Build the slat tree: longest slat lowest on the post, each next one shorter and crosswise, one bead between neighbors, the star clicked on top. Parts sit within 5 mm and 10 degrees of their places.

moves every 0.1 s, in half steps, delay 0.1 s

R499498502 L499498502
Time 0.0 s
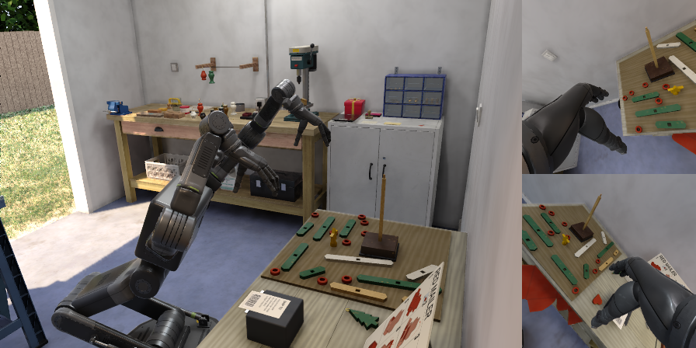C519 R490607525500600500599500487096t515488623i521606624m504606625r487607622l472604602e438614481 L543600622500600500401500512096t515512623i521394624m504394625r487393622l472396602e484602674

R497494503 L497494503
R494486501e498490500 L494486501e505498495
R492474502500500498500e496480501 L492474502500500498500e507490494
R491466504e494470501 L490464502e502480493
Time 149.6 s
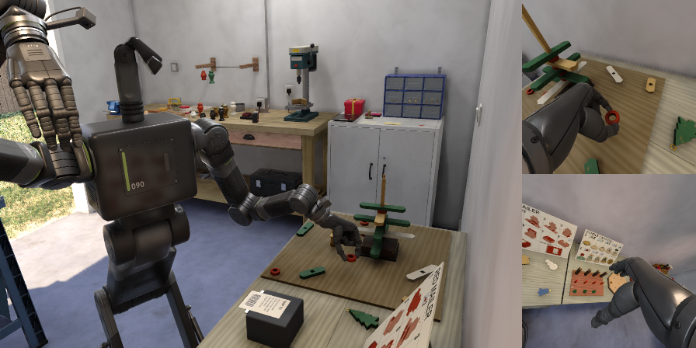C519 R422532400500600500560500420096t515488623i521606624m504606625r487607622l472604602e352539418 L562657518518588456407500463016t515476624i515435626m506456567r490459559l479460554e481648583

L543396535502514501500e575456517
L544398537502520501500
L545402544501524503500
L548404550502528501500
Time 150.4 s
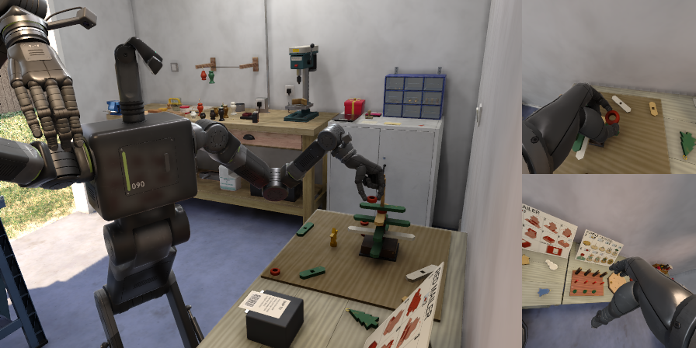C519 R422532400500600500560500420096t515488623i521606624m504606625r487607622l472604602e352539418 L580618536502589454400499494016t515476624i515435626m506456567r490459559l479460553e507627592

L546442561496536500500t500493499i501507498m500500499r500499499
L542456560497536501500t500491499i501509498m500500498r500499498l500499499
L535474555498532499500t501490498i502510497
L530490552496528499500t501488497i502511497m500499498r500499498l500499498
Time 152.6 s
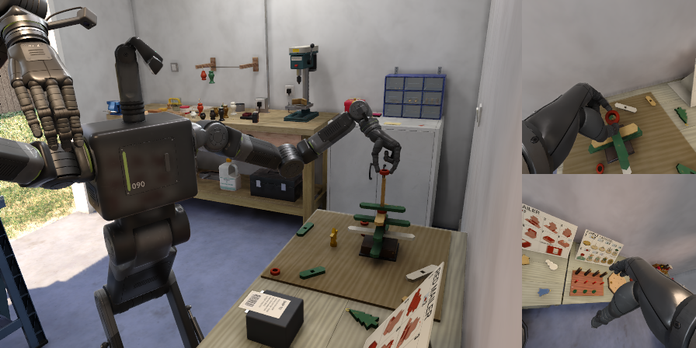C519 R422532400500600500560500420096t515488623i521606624m504606625r487607622l472604602e352539418 L595607559480587454408500539016t515476624i515434626m506456565r490457558l479459553e519609597

L496508499
L498506499
L498508499
L498508499
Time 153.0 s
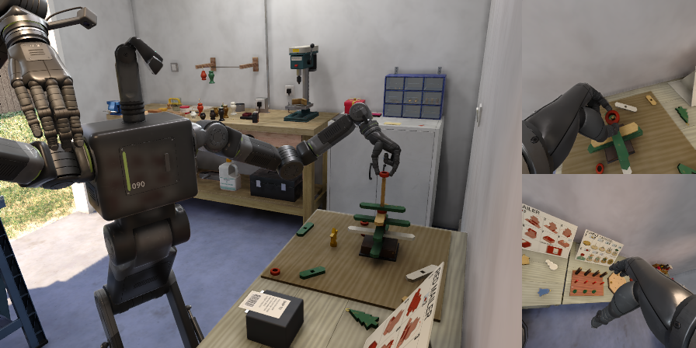C519 R422532400500600500560500420096t515488623i521606624m504606625r487607622l472604602e352539418 L595609559480587454408500539016t515476624i515434626m506456565r490457558l479459553e518610597

L499508497
L499506497
L498508499
L498506499
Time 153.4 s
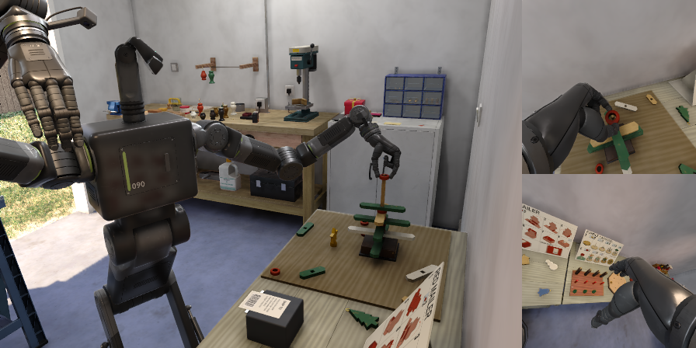C519 R422532400500600500560500420096t515488623i521606624m504606625r487607622l472604602e352539418 L595612559480587454408500539016t515476624i515434626m506456565r490457558l479459553e517611596

hold
hold
hold
L498510499
L498524499
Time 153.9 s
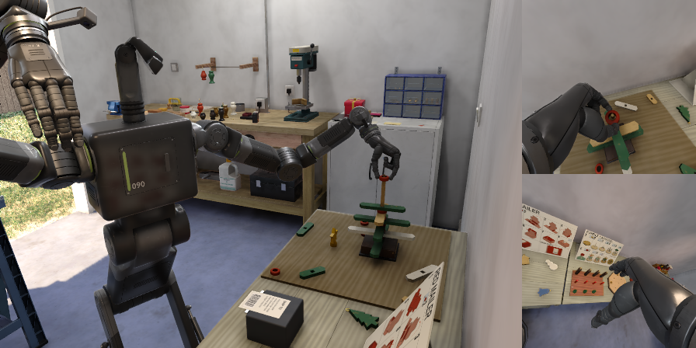C519 R422532400500600500560500420096t515488623i521606624m504606625r487607622l472604602e352539418 L595612559480587454408500539016t515476624i515434626m506456565r490457558l479459553e517612596

L498542499
L498554499
L496564499
L496568499
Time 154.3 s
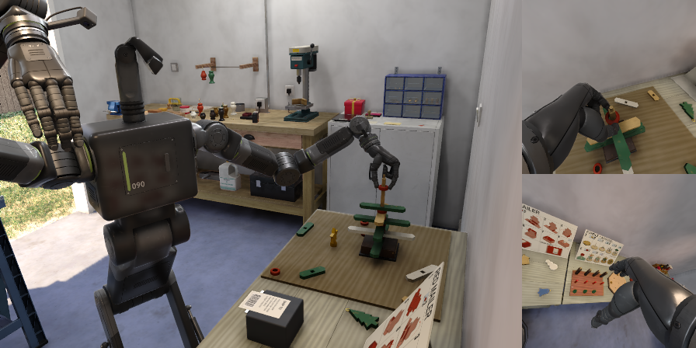C519 R422532400500600500560500420096t515488623i521606624m504606625r487607622l472604602e352539418 L595622559480587454408500539016t515476624i515434626m506456565r490457558l479459553e515616595

L498558499
L498546499
L498528499
L498516499
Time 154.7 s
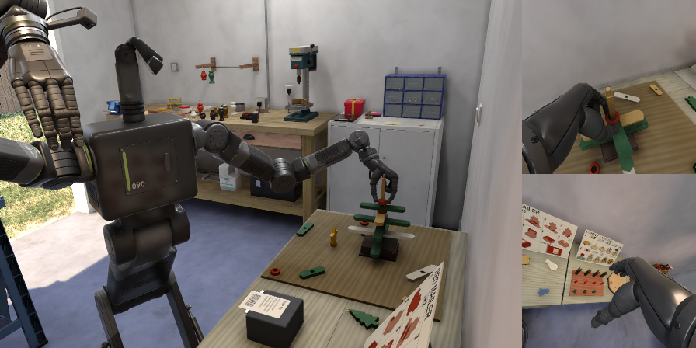C519 R422532400500600500560500420096t515488623i521606624m504606625r487607622l472604602e352539418 L595634559480587454408500539016t515476624i515434626m506456565r490457558l479459553e512621594

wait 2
L499500497i501508498m500500501
Lt500492499i501509498m500499500r500500499l500500499
Lt500493499i501507499
Lt500498500i500502500m500500499
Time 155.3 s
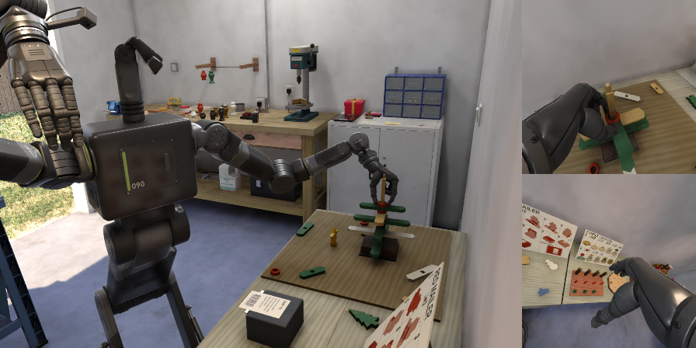C519 R422532400500600500560500420096t515488623i521606624m504606625r487607622l472604602e352539418 L595635559481587454408500539016t516476624i515435625m506456565r490458558l479459553e511622594

L498498499t500501500i500499500m500501500r500500501l500500501
Lt500502500i500498500r500500501
L499498497t500502500i500498500
L498494499t500503500i500497500
L499490502t500506500i500492500m500500502r500500501l501500501
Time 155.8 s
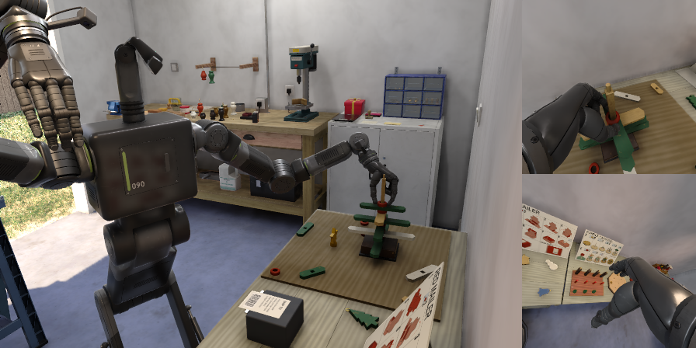C519 R422532400500600500560500420096t515488623i521606624m504606625r487607622l472604602e352539418 L595635559480587454408500539018t516478624i515433626m506456565r490458559l478459553e511622594

L502480507t500506500i500491500m500500505r500500502l501501503
L506474513t500503500i500494500m500500506l501502503
L508480520503502499500t499500500m500500506r500500502l500502503
L509494522505506498500m500500505r500500502l500501503
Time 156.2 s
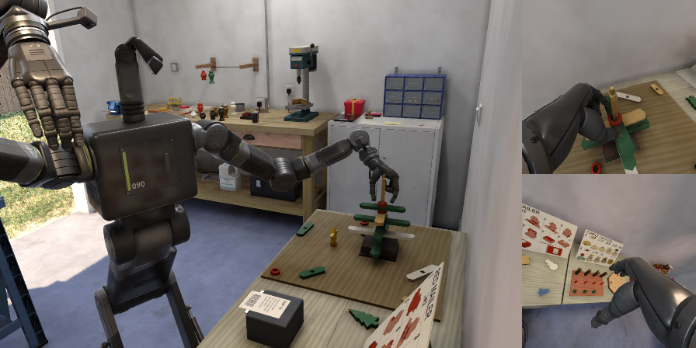C519 R422532400500600500560500420096t515488623i521606624m504606625r487607622l472604602e352539418 L596632561480587454408500539028t516483625i515424626m506457569r490458561l479460556e512620594

L515504518508508496500l500500502
L520512514510508497500r500500502l500500502
L527514508512506496500
L530512500514506492500r500500502l500500501
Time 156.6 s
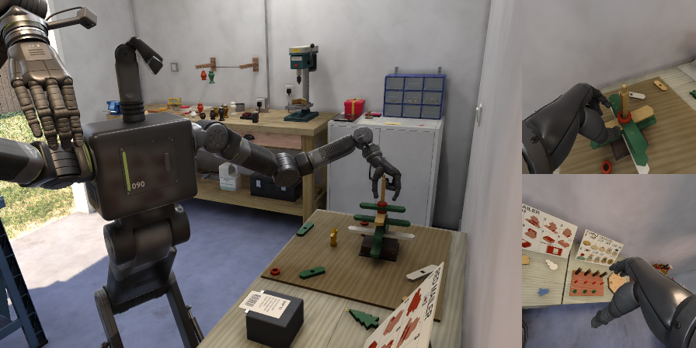C519 R422532400500600500560500420096t515488623i521606624m504606625r487607622l472604602e352539418 L599633565480589459410500543027t515482625i515424626m506457574r490458563l479461558e515616595

L531506490514504490500r500501501
L531500479516502491500
L533490469516502491500r500501501
L533482457516504491500
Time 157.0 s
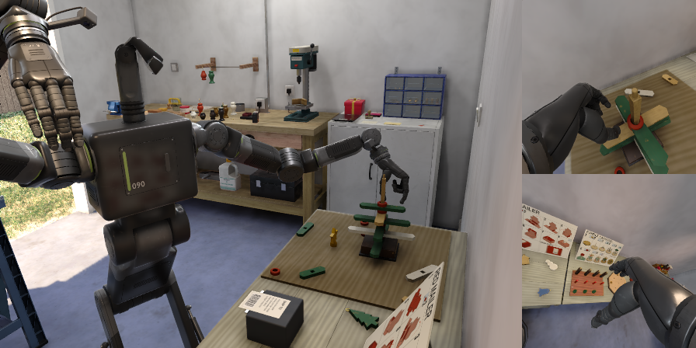C519 R422532400500600500560500420096t515488623i521606624m504606625r487607622l472604602e352539418 L606635564483594469411499546027t515482625i515424626m506457574r490459564l478461559e519611593

L534480442517510489500
L534480430517516489500r500501501
L532488424517522487500
L528494425517526487500
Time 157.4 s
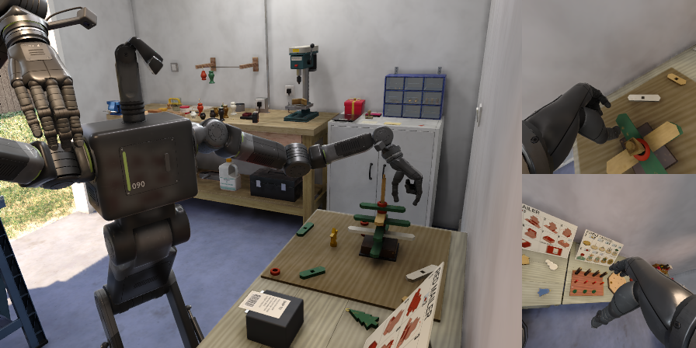C519 R422532400500600500560500420096t515488623i521606624m504606625r487607622l472604602e352539418 L614633553488598482415499553027t515482625i515424626m506457574r490459565l478461559e526605586

L520504422517526487500
L514510420516526487500
L509520422514524484500
L504528425513522483500
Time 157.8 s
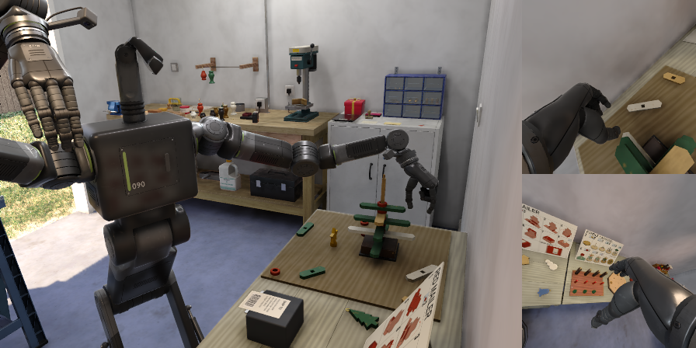C519 R422532400500600500560500420096t515488623i521606624m504606625r487607622l472604602e352539418 L619634538494600496426499567027t515482625i515424626m506457574r490460566l478461559e531600573

L498540429512518485500
L496548435511516487500
L493558444509514486500
L489566453509514488500
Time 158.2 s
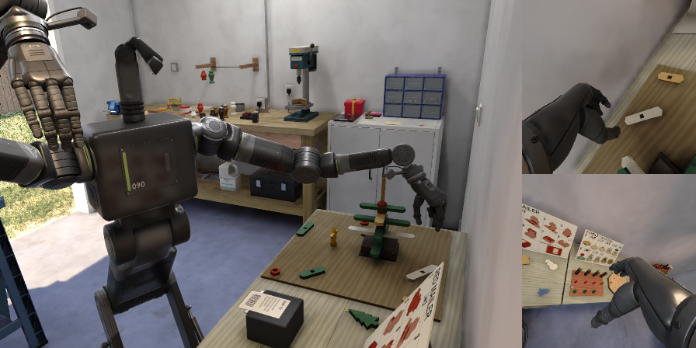C519 R422532400500600500560500420096t515488623i521606624m504606625r487607622l472604602e352539418 L620642524505600505436499577027t515482625i515424626m506457574r490460566l478461559e531603564

L486574467508514490500
L485574482506512489500
L483574494503512491500
L486568503503512492500
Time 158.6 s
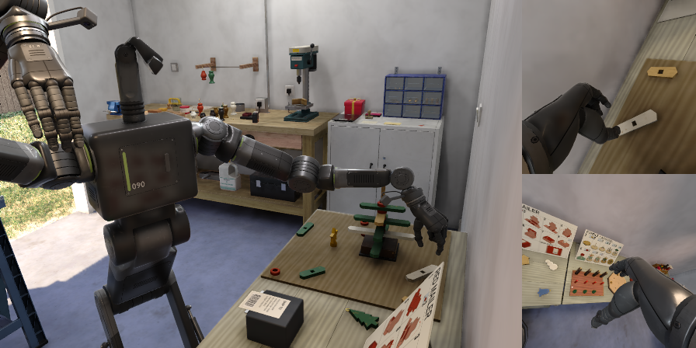C519 R422532400500600500560500420096t515488623i521606624m504606625r487607622l472604602e352539418 L618657516513599510444499583027t515482625i515424626m506457574r490460566l478461559e529610560

L490556511501512496500
L492544516501512498500
L495522513501508498500
hold
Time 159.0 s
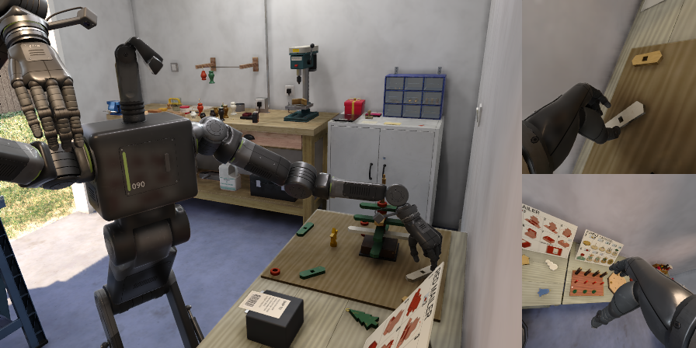C519 R422532400500600500560500420096t515488623i521606624m504606625r487607622l472604602e352539418 L617670518517598510451500587027t515482625i515424626m506457574r490460566l478461559e526614560

hold
hold
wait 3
L497494501
hold
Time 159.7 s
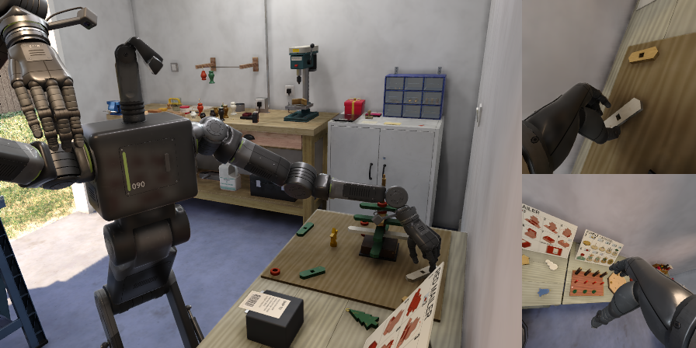C519 R422532400500600500560500420096t515488623i521606624m504606625r487607622l472604602e352539418 L617671519518598510452500588027t515482625i515424626m506457574r490460566l478461559e526615561

hold
hold
L496510500t500495500i500506500
L496522500
L496526499t500495500i500507500
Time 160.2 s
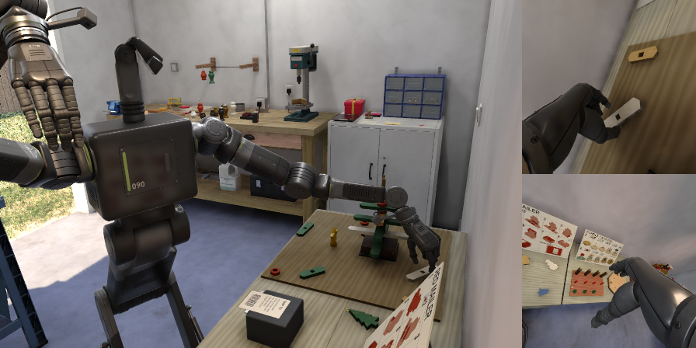C519 R422532400500600500560500420096t515488623i521606624m504606625r487607622l472604602e352539418 L616673519518598510452500588024t515480625i515427626m506457574r490460566l478461559e526615561

L498518499t500495500i500507500
L498512499t500495500i500507500
Li500507500
L498500499t500495500i500507500
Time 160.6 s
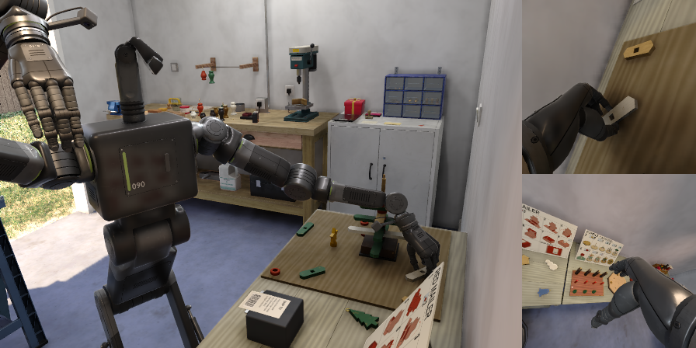C519 R422532400500600500560500420096t515488623i521606624m504606625r487607622l472604602e352539418 L616677519518598510452500588015t515475625i515434626m506457574r490460566l478461559e526615558

Lt501494499i501507498
Lt501487496i502513495m500500497r500500497l501499498
L499498502t502481494i503518493
L497494501i503517494m500500497l501499497
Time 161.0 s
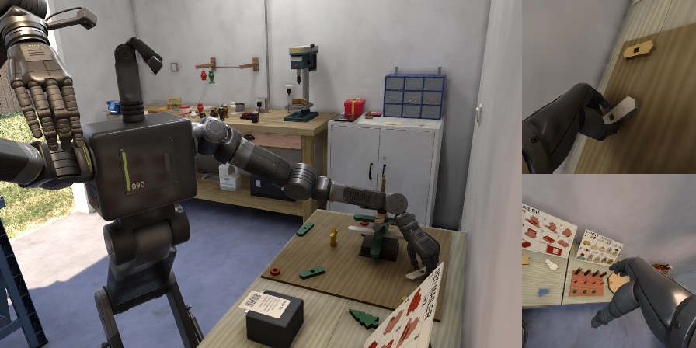C519 R422532400500600500560500420096t515488623i521606624m504606625r487607622l472604602e352539418 L616677519518598510452500588013t515474624i515436626m506457572r490460565l479461558e526615558

L497486501i503518494m500500497r500500497
L497474501m500500497l500500498
L497464501501498498500m500500497r500500497l500500498
L492456497501494496500
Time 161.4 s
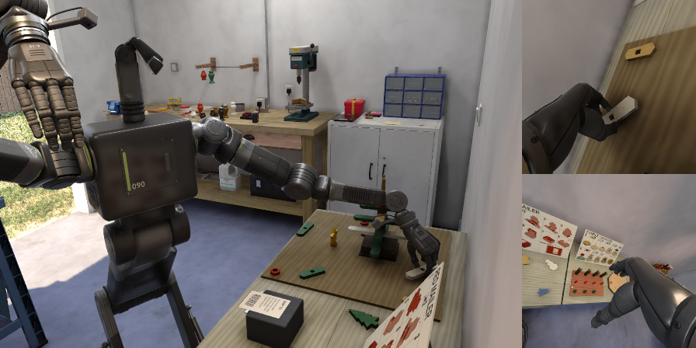C519 R422532400500600500560500420096t515488623i521606624m504606625r487607622l472604602e352539418 L616674519518598510452500588012t515474624i515437625m506456569r491460561l479460556e526615559

L487452495505490493500m500500497r500500497l500499498
L482444491505484491500
L478438490506478489500
L476432489508472490500m500500497r499499498l500499498
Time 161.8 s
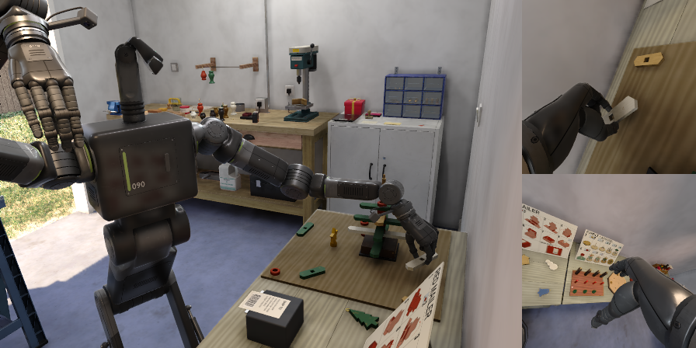C519 R422532400500600500560500420096t515488623i521606624m504606625r487607622l472604602e352539418 L614664518522596515444500583012t515474624i515437625m507456566r491460559l479459553e524618566

L479426492508468490500
L481418495507466492500
L479412499507464494500m500499499r500499499
L481408506506464496500
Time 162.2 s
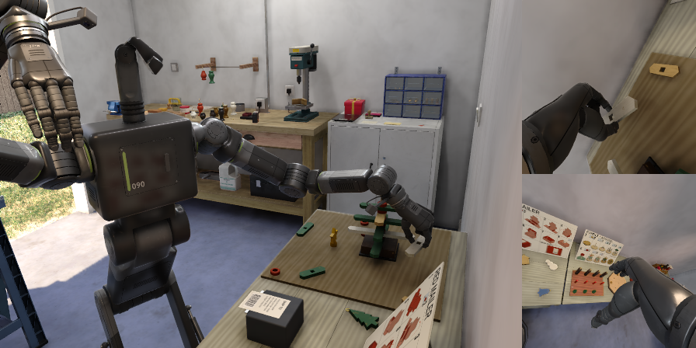C519 R422532400500600500560500420096t515488623i521606624m504606625r487607622l472604602e352539418 L610649517524594526427500568012t515474624i515437625m507456563r490459557l478458552e523618570

L480406514503466497500
L480402525503468499500m500499500r500498499l500500499
L479404535500472500500
L476408542497476503500
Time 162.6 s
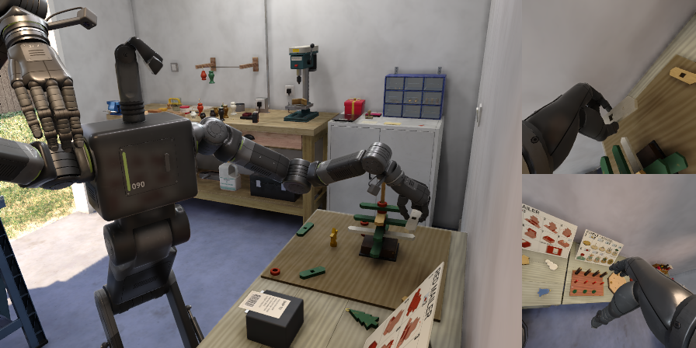C519 R422532400500600500560500420096t515488623i521606624m504606625r487607622l472604602e352539418 L606629521518593533413500549013t515474624i515437625m507455563r490458556l478458551e526614569

L475412550494480504500
L474418559494484504500
L476424566494488504500
L474436571492494504500
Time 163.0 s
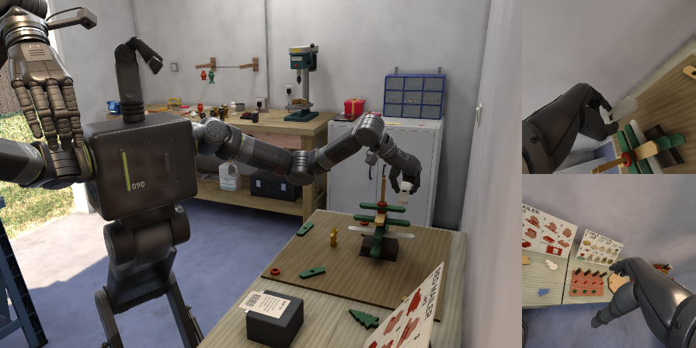C519 R422532400500600500560500420096t515488623i521606624m504606625r487607622l472604602e352539418 L601612531512594531407500537013t515474624i515437625m507455563r490457556l478458551e528608573

L475446574490498503500
L475462574490500503500
L478474571492502505500
L483490564493504506500
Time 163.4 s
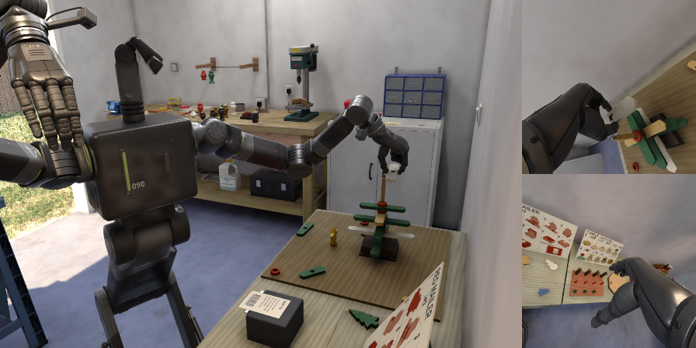C519 R422532400500600500560500420096t515488623i521606624m504606625r487607622l472604602e352539418 L597603546510596525406500535013t515474624i515437625m507455563r490457556l478458551e527605583

L486502555494504504500
L489514541495504502500
L492520527496504500500
L497514514
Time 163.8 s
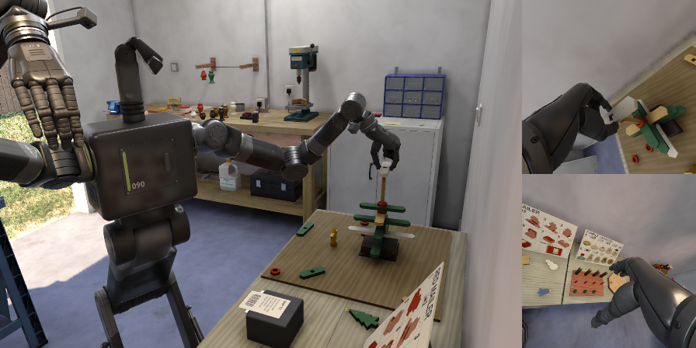C519 R422532400500600500560500420096t515488623i521606624m504606625r487607622l472604602e352539418 L594604557508598520408500538013t515474624i515437625m507455563r490457556l478458551e523609589

hold
L498498499502500501500
hold
hold
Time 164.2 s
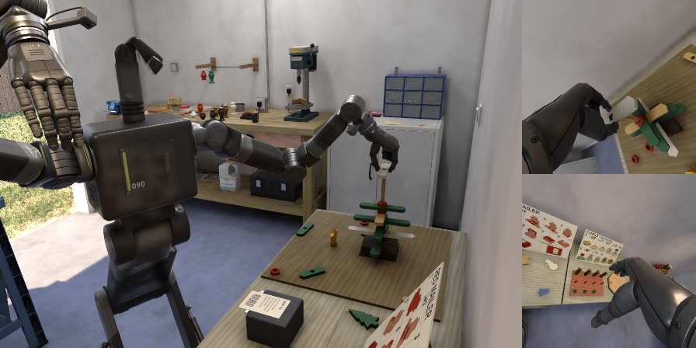C519 R422532400500600500560500420096t515488623i521606624m504606625r487607622l472604602e352539418 L594606558508598519408500539013t515474624i515437625m507455563r490457556l478458551e521611589

hold
hold
L497498497
hold
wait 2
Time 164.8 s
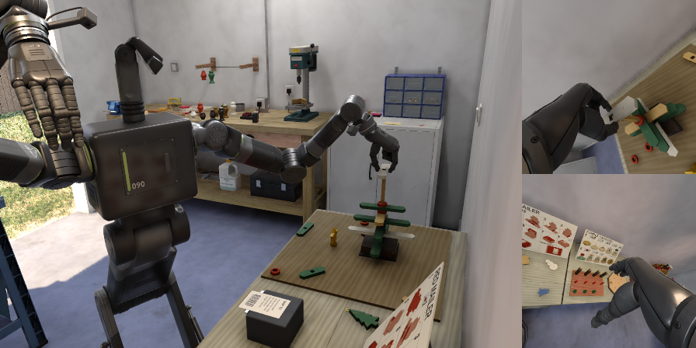C519 R422532400500600500560500420096t515488623i521606624m504606625r487607622l472604602e352539418 L594606558508598520408500539013t515474624i515437625m507455563r490457556l478458551e522611589

L498500499
L499502497499502497500
L499506497
L498506499
L498506499
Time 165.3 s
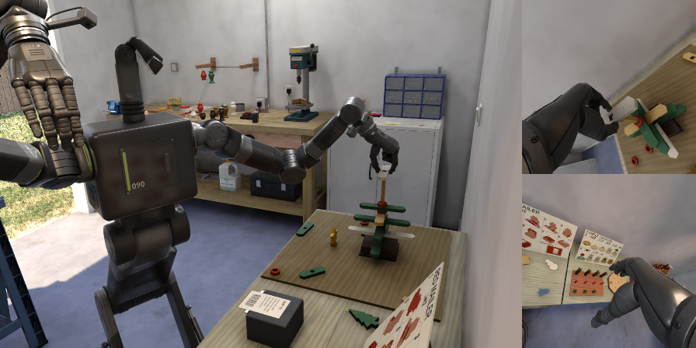C519 R422532400500600500560500420096t515488623i521606624m504606625r487607622l472604602e352539418 L594607557509598519408501540013t515474624i515437625m507455563r490457556l478458551e521612589

L498508499
L497508497
L496506499
L496506499
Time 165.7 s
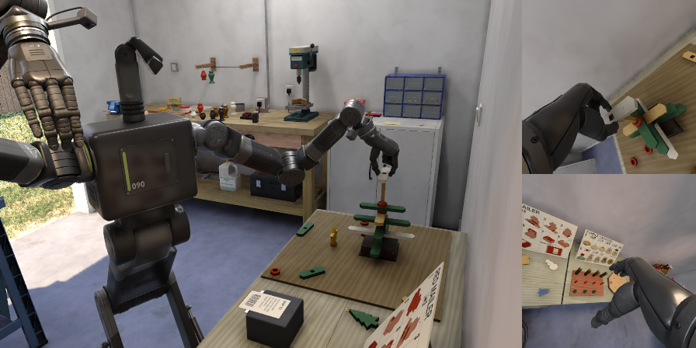C519 R422532400500600500560500420096t515488623i521606624m504606625r487607622l472604602e352539418 L594609557509598519408501540013t515474624i515437625m507455563r490457556l478458551e520613589

L498508499
L498508499
L498508499
hold
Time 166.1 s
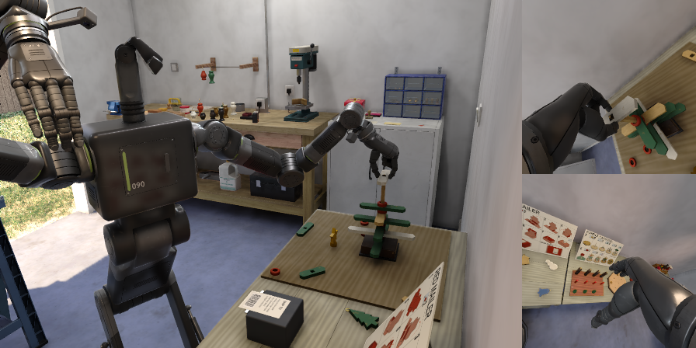C519 R422532400500600500560500420096t515488623i521606624m504606625r487607622l472604602e352539418 L594611558509598519408501540013t515473624i515436625m507455563r490457556l478458551e519615589

hold
L498498499
hold
hold
L496504499
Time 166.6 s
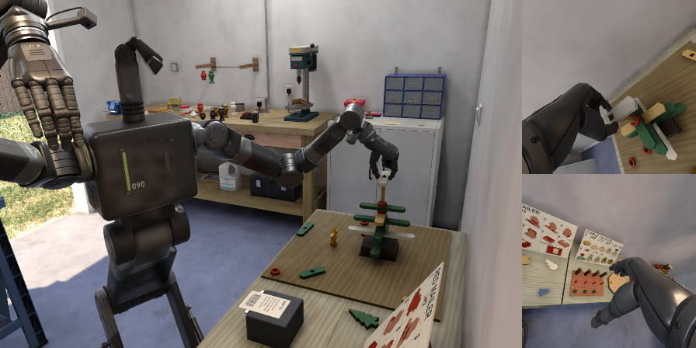C519 R422532400500600500560500420096t515488623i521606624m504606625r487607622l472604602e352539418 L594612558509598519408501540013t515473624i515437625m507455563r490457556l478458551e519615589

L496510499498500499500
L497514501490500503500
L499516502482500508500
L499518502477500511500
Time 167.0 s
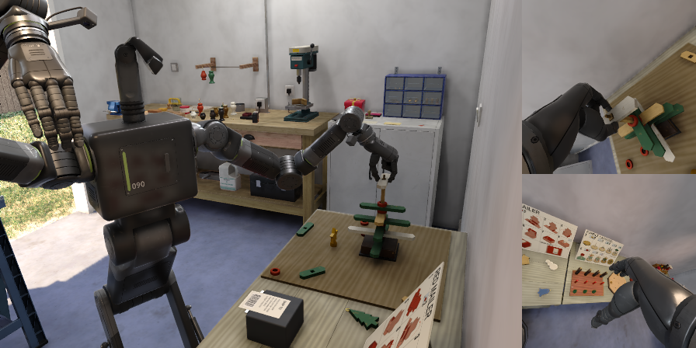C519 R422532400500600500560500420096t515488623i521606624m504606625r487607622l472604602e352539418 L594615558508599515408501540013t515473624i515436625m507455563r490457556l478458551e518617589

L499518504475500510500
L499516504475500510500
L499516502477500511500
L499514502477500511500
